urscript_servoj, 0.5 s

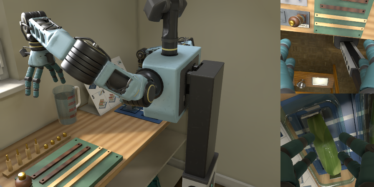R joints 65 81 -80 82 -92 75 22, 433 -524 128, 0 0 -100, -93 36 0, 37, tips 18 -27 131, 19 26 131, -19 27 131, -19 -27 131. L joints -4 125 26 104 129 -99 117, 386 344 464, 0 0 -100, 0 -100 0, 112, tips 19 66 131, 19 -66 131, -19 -66 131, -19 66 131. Torso joints 828. Base. Camera -311 980 824, 42 -81 -41, -89 -45 -2
servoj([1.1358, 1.4117, -1.4031, 1.4244, -1.5988, 1.3012, 0.3781]) # right
rq_move(170) # right
set_thumb([0.018, -0.027, 0.131]) # right
set_index([0.019, 0.026, 0.131]) # right
set_middle([-0.019, 0.027, 0.131]) # right
set_ring([-0.019, -0.027, 0.131]) # right
servoj([-0.0657, 2.1791, 0.4592, 1.8135, 2.2591, -1.7291, 2.0372]) # left
rq_move(0) # left
set_thumb([0.019, 0.066, 0.131]) # left
set_index([0.019, -0.066, 0.131]) # left
set_middle([-0.019, -0.066, 0.131]) # left
set_ring([-0.019, 0.066, 0.131]) # left
set_torso([0.828])
set_base([0.000, 0.000, 0.0000])

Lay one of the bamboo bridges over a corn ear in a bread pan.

rq_move(169) # right
set_thumb([0.018, -0.027, 0.132]) # right
set_index([0.019, 0.027, 0.131]) # right
set_ring([-0.019, -0.027, 0.132]) # right
servoj([-0.0658, 2.1804, 0.4602, 1.8143, 2.2600, -1.7286, 2.0385]) # left
set_base([-0.028, -0.079, 0.0751])
